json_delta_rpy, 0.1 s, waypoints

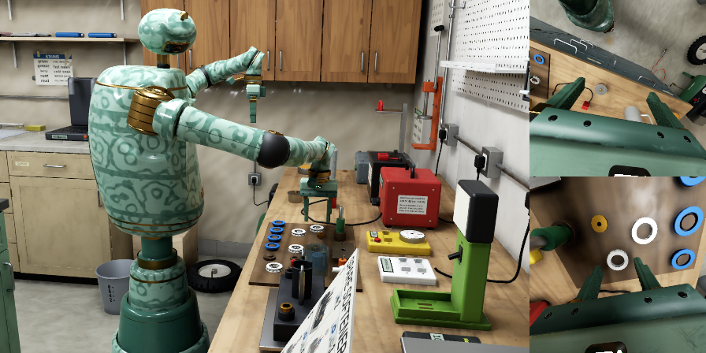R 503 -44 50, 0 0 -100, -99 14 0, 56. L 309 341 310, 0 0 -100, 0 100 0, 110. Base. Camera 276 -1489 542, 4 97 -24, 100 -4 1

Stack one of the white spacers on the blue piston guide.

{"right": {"position": {"x": 0.2, "y": -0.4, "z": -5.2}, "rotation": {"roll": -0.2, "pitch": -0.4, "yaw": 0.2}}, "left": {"position": {"x": 0.3, "y": -0.4, "z": -0.3}}, "base": {"forward": -0.1, "left": -0.1, "turn_left": -0.1}}
